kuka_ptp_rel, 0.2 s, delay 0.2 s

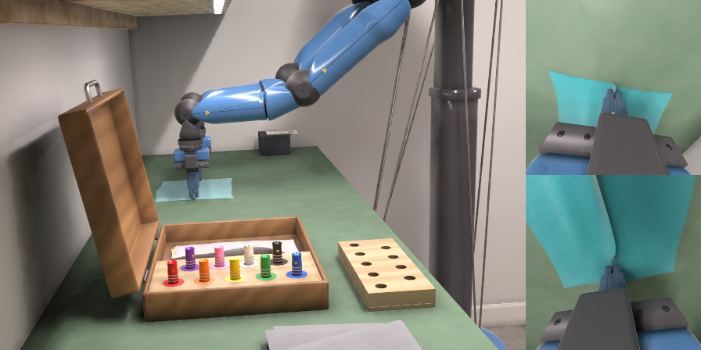R joints -12 42 44 0 -86 -77, 651 -91 17, 0 0 -100, 100 -1 0, 3. L joints -11 42 45 0 -86 100, 653 108 17, 0 0 -100, 100 -1 0, 2. Torso joints 701. Base. Camera 554 1845 449, -5 -97 -22, -100 6 -4

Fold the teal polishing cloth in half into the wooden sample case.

R: PTP_REL {A1 0.05, A2 -0.13, A3 2.96, A4 0.02, A5 -2.87, A6 -0.05}
R: GRIP(5.1)
L: PTP_REL {A1 -0.04, A2 -0.19, A3 3.23, A4 0.00, A5 -3.08, A6 0.05}
L: GRIP(1.1)
